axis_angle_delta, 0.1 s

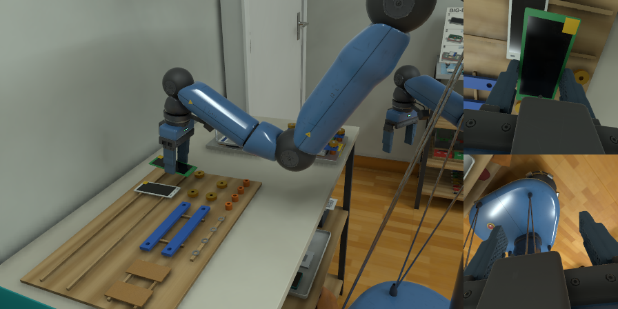R 243 -261 -10, 0 0 -100, -26 -97 0, 94. L 554 401 89, 14 6 -99, 36 -93 -1, 54. Base. Camera -242 944 567, 66 -62 -44, -70 -71 -6

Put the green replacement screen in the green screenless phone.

right position: 0.0 0.0 0.0
left position: 1.6 -6.3 0.0; rotation: -0.75 -0.60 -0.28 1.7; gripper: 4.9
base: 0.0 0.0 0.0
